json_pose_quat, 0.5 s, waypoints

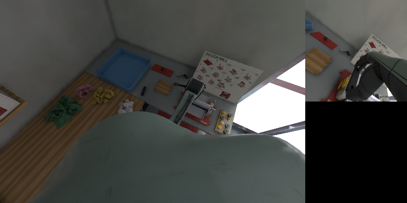R 427 -414 978, 1 0 -100, 66 -75 0, 81, tips 19 7 149, 31 108 150, 8 108 150, -13 51 68. Base. Camera 89 -23 1699, 43 -15 -89, -34 -94 0
{"arm": {"position": [0.427, -0.414, 0.978], "rotation": [0.001, 0.937, 0.350, 0.004], "gripper": 0.081, "thumb": [0.019, 0.007, 0.149], "index": [0.031, 0.108, 0.150], "middle": [0.008, 0.108, 0.150], "ring": [-0.013, 0.051, 0.068]}, "base": [0.000, 0.000, 0.000]}

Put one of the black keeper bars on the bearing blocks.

{"arm": {"position": [0.418, -0.427, 0.977], "rotation": [0.002, 0.937, 0.351, -0.002], "gripper": 0.066, "thumb": [0.022, 0.050, 0.142], "index": [0.030, 0.085, 0.150], "middle": [0.008, 0.085, 0.146]}}
